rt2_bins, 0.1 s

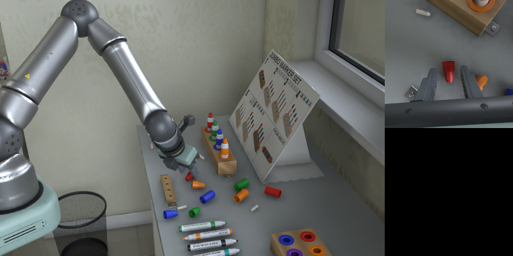R 502 -145 33, 49 13 -87, 25 -97 0, 36. Base. Camera -209 -1051 763, 56 69 -46, 77 -64 -2

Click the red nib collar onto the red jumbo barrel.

0 130 129 125 128 127 127 171 128 128 128
